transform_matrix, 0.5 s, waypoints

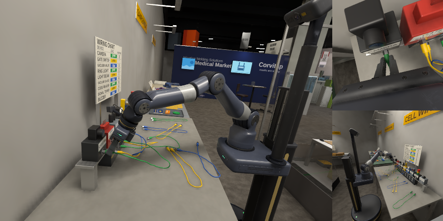R 716 327 144, 46 -1 -89, -1 -100 1, 12. Base. Camera 529 899 474, -2 -97 -26, -100 0 9
matrix: 0.886 -0.012 0.464 0.716 -0.007 -1.000 -0.011 0.327 0.464 0.006 -0.886 0.144; gripper: 0.012
base: 0.000 0.000 0.000

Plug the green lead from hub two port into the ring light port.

matrix: 0.881 -0.011 0.473 0.712 -0.006 -1.000 -0.013 0.326 0.473 0.009 -0.881 0.151; gripper: 0.024
